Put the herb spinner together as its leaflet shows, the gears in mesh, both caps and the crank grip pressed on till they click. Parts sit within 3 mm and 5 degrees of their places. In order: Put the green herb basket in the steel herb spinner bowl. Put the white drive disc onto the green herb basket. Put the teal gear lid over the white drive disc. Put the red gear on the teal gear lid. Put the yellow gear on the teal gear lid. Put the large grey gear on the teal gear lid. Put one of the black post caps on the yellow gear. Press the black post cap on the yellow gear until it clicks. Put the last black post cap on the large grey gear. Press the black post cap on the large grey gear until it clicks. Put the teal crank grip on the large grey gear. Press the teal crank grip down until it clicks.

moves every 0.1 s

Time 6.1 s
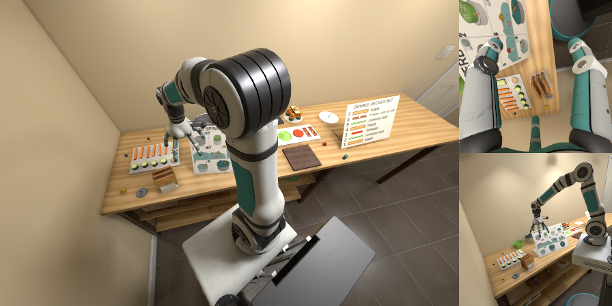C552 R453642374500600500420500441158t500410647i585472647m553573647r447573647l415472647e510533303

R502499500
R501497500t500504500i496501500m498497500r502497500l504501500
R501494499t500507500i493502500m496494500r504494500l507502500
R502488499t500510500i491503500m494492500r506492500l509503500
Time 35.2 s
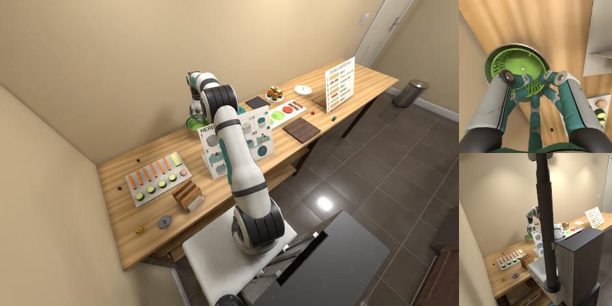C552 R459665447498600502441501419030t500477647i522493647m514518647r486518646l478493646e496574356

R506493490m499500499
R503497496
hold
hold
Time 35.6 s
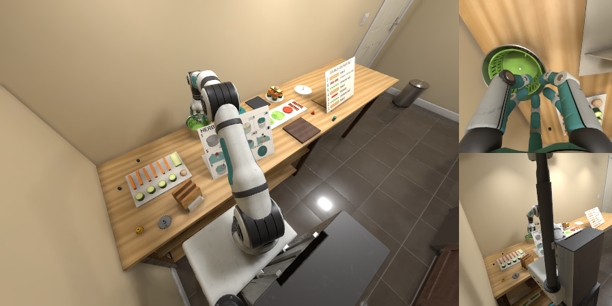C552 R460664446498600502441500419029t500477647i521493646m513518646r487518646l479493646e497571354

hold
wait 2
B500498500
B500494500
B500488500
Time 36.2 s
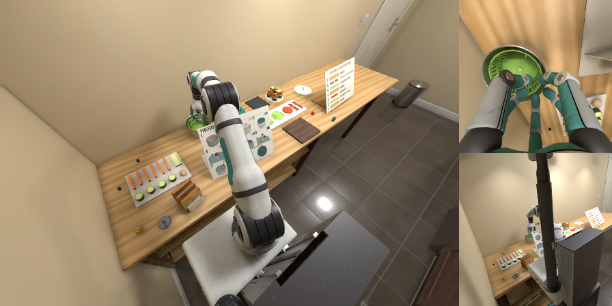C552 R460664446498600502441500419029t500477647i521493646m513518646r487518646l479493646e498571354

B499483500
B499478500
R502499499 B499474500
B499470501
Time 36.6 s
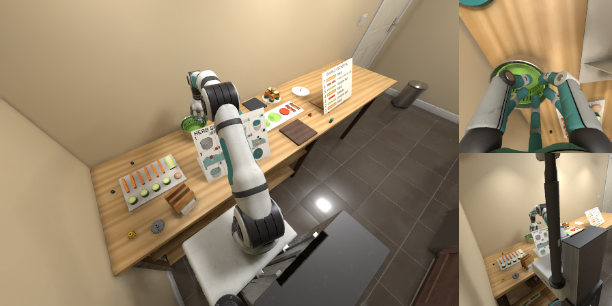C552 R460664446498600502441500419029t500477647i521493646m513518646r487518646l479493646e498571354

B499465501
B499460500
B498456500
B498453500
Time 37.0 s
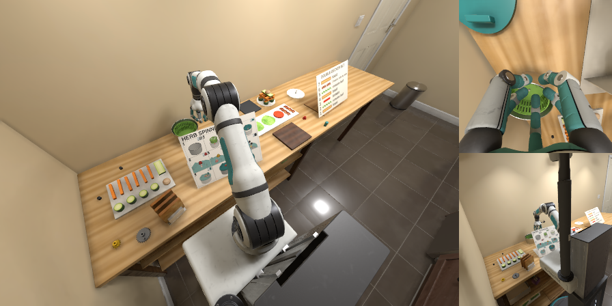C552 R460664446498600502441500419029t500477647i521493646m513518646r487518646l479493646e498571354

B498449500
B498445500
B498442501
B498440501
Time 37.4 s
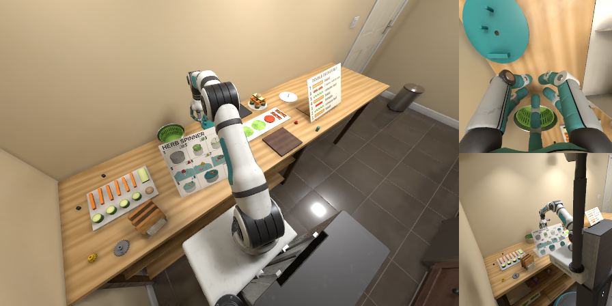C552 R460664446498600502441500419029t500477647i521493646m513518646r487518646l479493646e498571354

B498437500
B498434500
B498432501
B497430501
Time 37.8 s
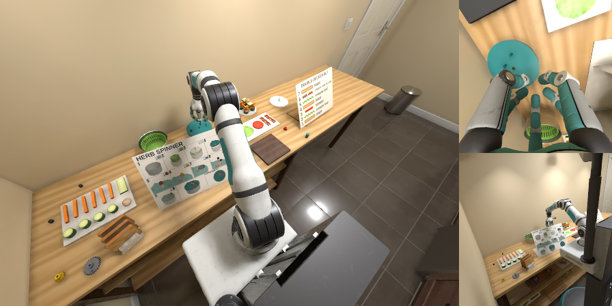C552 R460664446498600502441500419029t500477647i521493646m513518646r487518646l479493646e498571354

B497429500
B497428500
B498428501
B498427501
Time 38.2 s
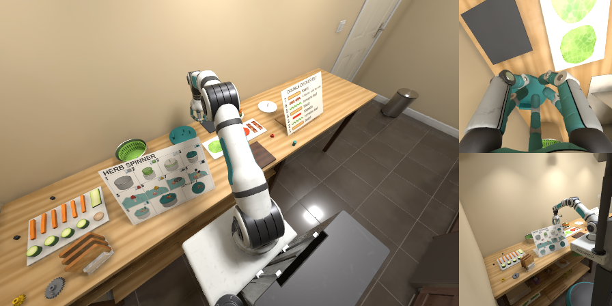C552 R460664446498600502441500419029t500477647i521493646m513518646r487518646l479493646e497571354

B497427500
B497427500
B498428500
B498429501
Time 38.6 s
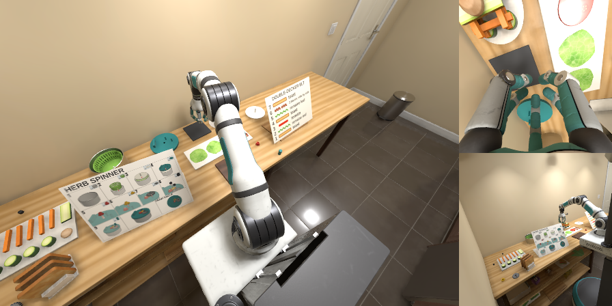C552 R460664446498600502441500419029t500477647i521493646m513518646r487518646l479493646e497571354

B497430501
B497431500
B498433500
B498436501
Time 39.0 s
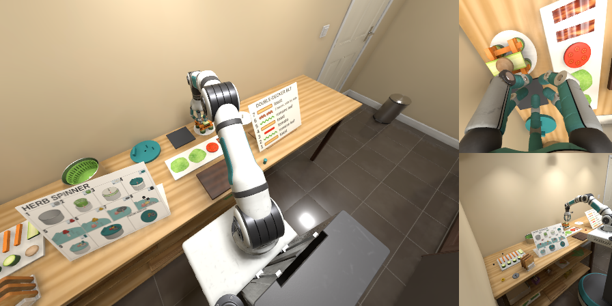C552 R460664446498600502441500419029t500477647i521493646m513518646r487518646l479493646e497571354

B498439501
B498441500
B498444500
B498448500
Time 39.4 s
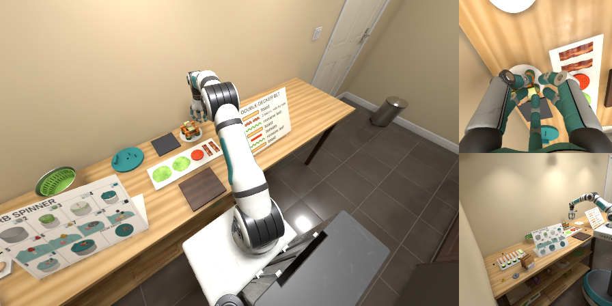C552 R460665446498600502441500419029t500477647i521493646m513518646r487518646l479493646e497571353

B498451500
B498455501
B499459501
B499463500
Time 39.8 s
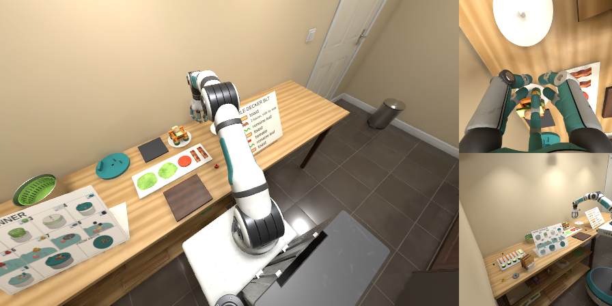C552 R460664446498600502441500419029t500477647i521493646m513518646r487518646l479493646e497571354

B499468500
B499473500
B499477500
B499482500
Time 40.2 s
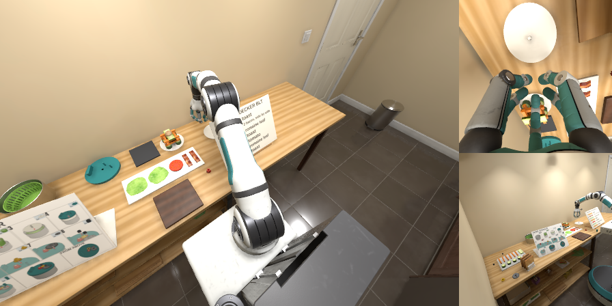C552 R460665446498600502441500419029t500477647i521493646m513518646r487518646l479493646e497571353

B499487500
B500491500
hold
hold
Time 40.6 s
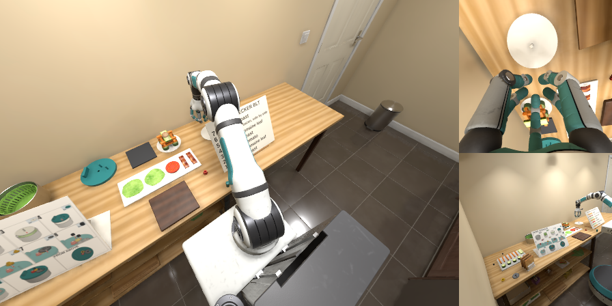C552 R460665446498600502441500419029t500477647i521493646m513518646r487518646l479493646e497571353

hold
hold
hold
hold
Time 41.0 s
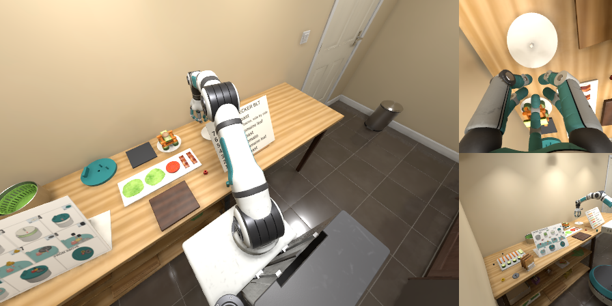C552 R460664446498600502441500419029t500477647i521493646m513518646r487518646l479493646e497571354

R514517506
R526536513499500499500
R531543516
R529538515499500499500
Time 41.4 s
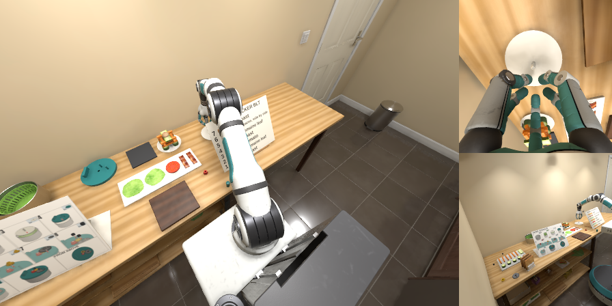C552 R471680451499600500441500419029t500477647i521493646m513518646r487518646l479493646e500579359

R518522508
R506506502
hold
R500499498
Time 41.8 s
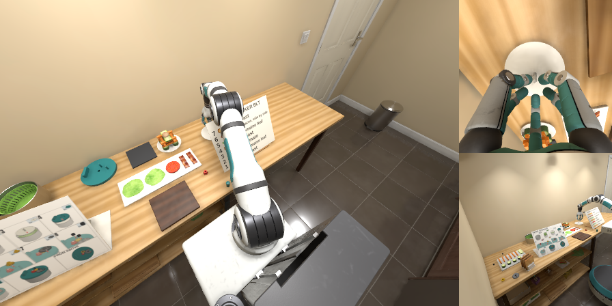C552 R474683453499600500441500419029t500477647i521493646m513518646r487518646l479493646e501583362

hold
hold
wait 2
R499509500
R498518500500500499500
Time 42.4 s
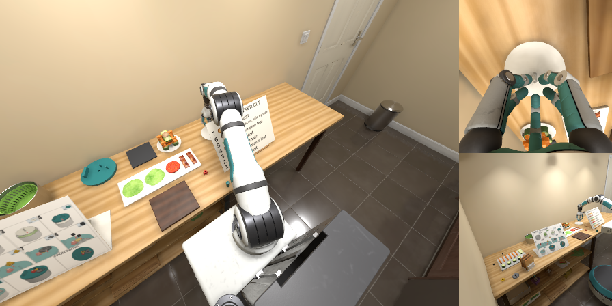C552 R473685453500600500441500419029t500477647i521493646m513518646r487518646l479493646e501584362

R499522499
R500521499
R501517499
R501513499t500502500i499501500m500499500
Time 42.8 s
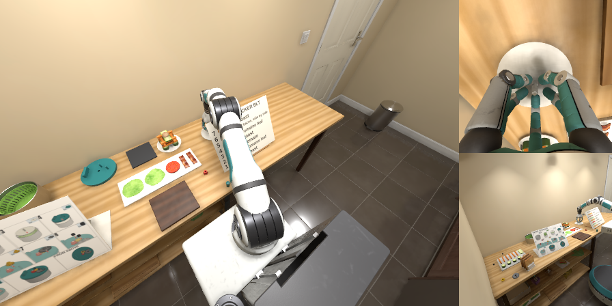C552 R473694453501600500441500419029t500477647i521493646m513518646r487518646l479493646e500590364

R501508500t500505500i496502500m498497500r502497500l504501500
R501504500t500505500
Rt500505500i495501500m497497500r502497500l504502500
Rt500505500i495501500m497496500r502496500l504502500
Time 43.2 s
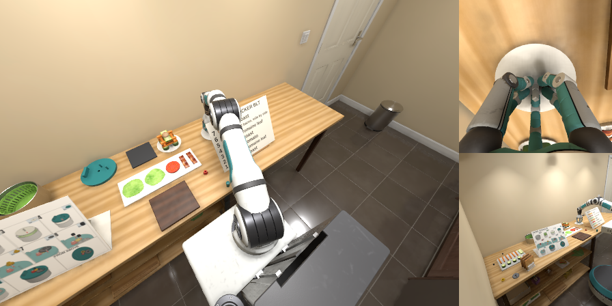C552 R473697453500600500441500419021t500483647i517494647m511515646r489516646l483494646e500591365

Rt500505500i495501500r502497500l504502500
Rt500505500i495502500m497496500r503496500l504501500
Rt500505500i495502500m497496500r503496500l504501500
Rt500505500i495502500m497496500r503496500l504501500
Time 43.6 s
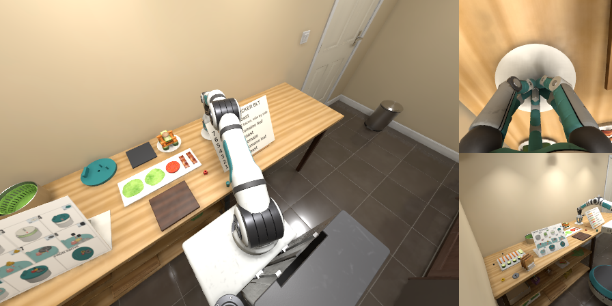C552 R473697453501600500441500419011t500488647i512496647m508511647r491512647l487496647e500591365

R500501498t500500499i495502500m497496500r501500500l505501500
Rt500499499i493502500m500500499r500500499l501500499
Rt500506498i494502497m497495497r504495497l505502497
Rt500510496i489503492m494490493r507490494l511504493
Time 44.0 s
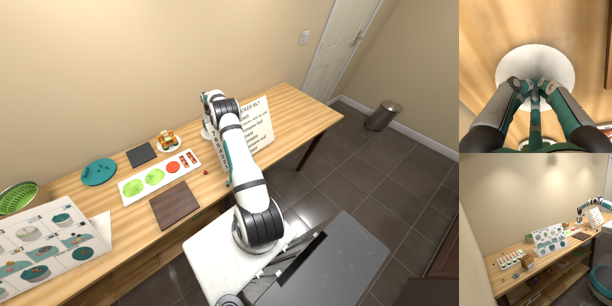C552 R473696453501600500441501419010t500488647i509497648m507510647r491512647l487496647e500591365

R500501499t500514493i485505488m490486490r511486490l517505490
R500495498i485505489r510486490l516505490
R500485498
R500470499
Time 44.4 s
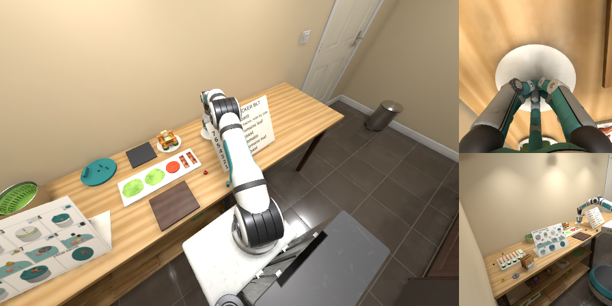C552 R473694453501600500441500419007t500491647i509497646m506509646r492511647l488496647e500589364

R500457500
R501447499
R501442499i486504491
R501445499
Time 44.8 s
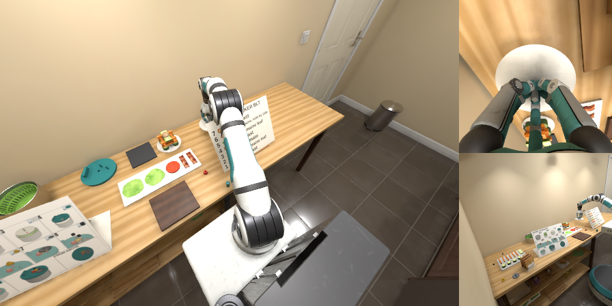C552 R473673453500600500441501419007t500491647i509497646m506509646r492511647l488496647e501579360

R500454499
R500467499
R500480499
R501490499
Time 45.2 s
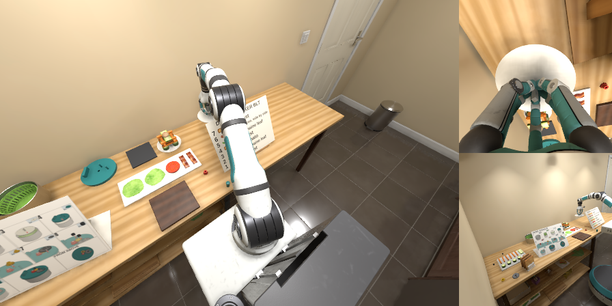C552 R473658453500600500441500419007t500491647i509497646m506509646r492511647l488496647e502574357

R501496499
Ri487504492
hold
hold
B500501500
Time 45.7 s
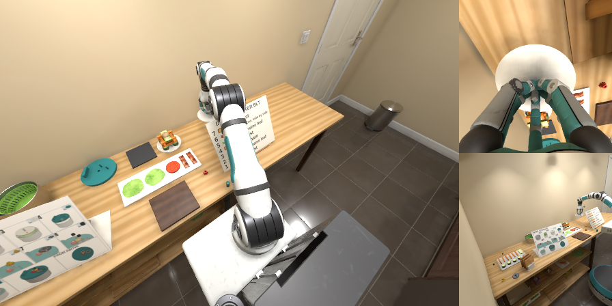C552 R473657453500600500441500419007t500491647i509497647m506509646r492511647l488496647e502574357

B500506500
Ri488505492r510485489 B500512500
B501518500
B501524500
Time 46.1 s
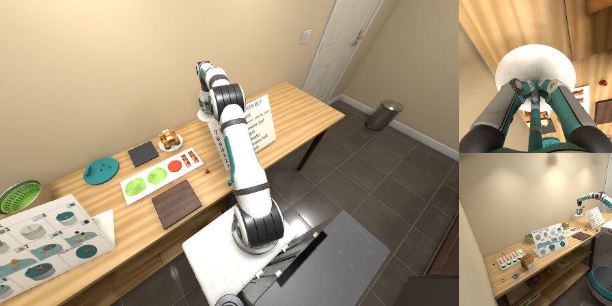C552 R473657453500600500441500419007t500491647i509498647m506509646r492511647l488496647e502574357

B501531500
B501536500
B502541499
B502546499
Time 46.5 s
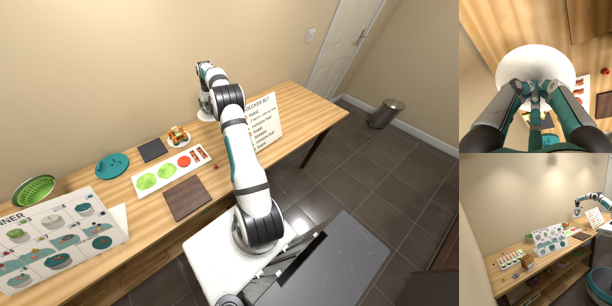C552 R473657453500600500441500419006t500491647i509498647m506509646r492511647l488496647e502574357

B502551500
Rt500512492i488504492m490488490 B502555500
B502559500
B502562500
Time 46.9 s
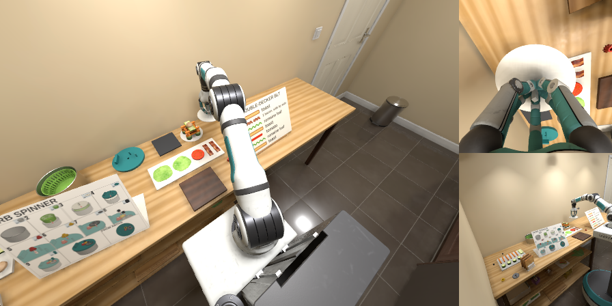C552 R473657453500600500441500419006t500491646i509497646m506509646r492511646l488496647e502574357

Ri489504493 B502565499
B503567499
B503569500
B503571500
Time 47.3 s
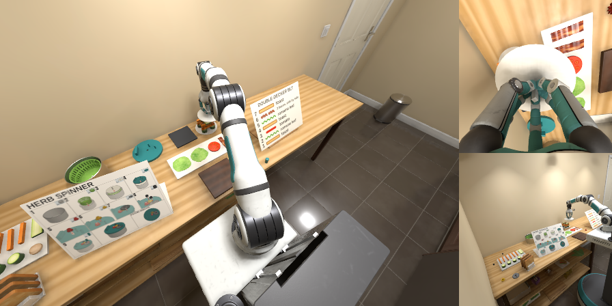C552 R473657453500600500441500419006t500491646i509497646m506509646r492511646l488496647e502574357

B502572499
B502572499
B503571500
B503570500
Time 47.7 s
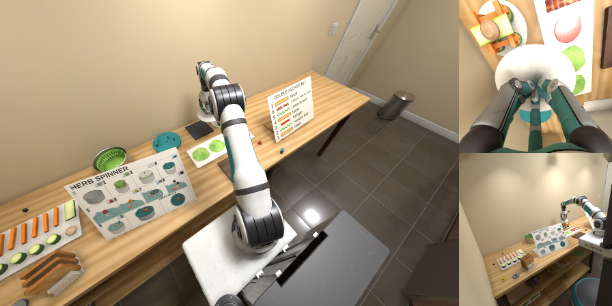C552 R473657453500600500441500419006t500491646i509497646m506509646r492511646l488496647e502574357

B502569499
B502568499
B503565500
Rt501512493i490503494r511485489 B503562500
